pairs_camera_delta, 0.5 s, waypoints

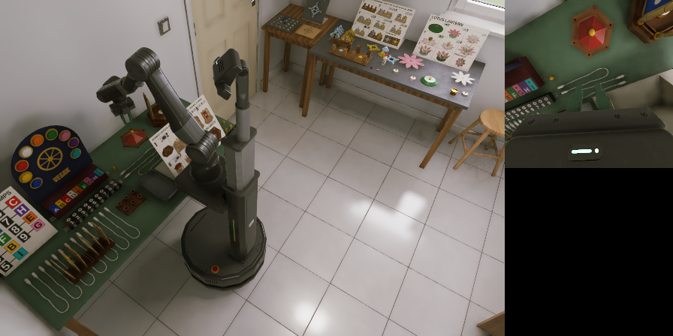R -654 -251 1762, -1 62 79, 78 -48 39, 23. Base. Camera 1469, 1 -62 -78

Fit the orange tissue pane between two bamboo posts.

position x=-27 y=+143 z=-103 rotation rx=-0.6 ry=-3.1 rz=-3.5 | base forward=+0 left=+0 turn_left=+0.0
